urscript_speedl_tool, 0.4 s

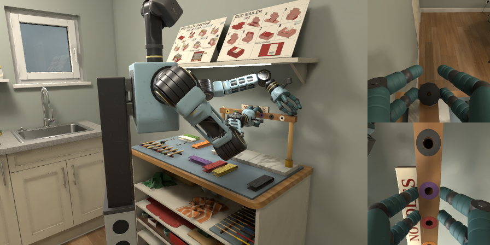R 375 221 1236, 70 -1 71, 1 100 1, 21, tips 19 -18 131, 19 19 131, -19 19 131, -19 -18 131. L 508 179 1110, 48 65 -59, -77 0 -64, 18, tips 19 19 130, 19 -15 129, -19 -21 130, -19 22 131. Base. Camera 1368, 0 20 98, 100 2 0

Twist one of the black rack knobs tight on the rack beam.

speedl(in_tool([-0.004, -0.001, 0.000, 0.00, 0.00, 0.00]), a=5) # right
rq_move(241) # right
set_thumb([0.000, 0.000, 0.000]) # right
set_index([0.000, 0.000, 0.000]) # right
set_middle([0.000, 0.000, 0.000]) # right
set_ring([0.000, 0.000, 0.000]) # right
speedl(in_tool([-0.009, -0.012, -0.006, 1.37, 0.00, -1.15]), a=5) # left
rq_move(156) # left
set_thumb([0.000, 0.018, 0.004]) # left
set_index([0.000, -0.021, 0.004]) # left
set_middle([0.000, -0.023, 0.003]) # left
set_ring([0.000, 0.026, 0.003]) # left
set_base([0.000, 0.000, 0.000])
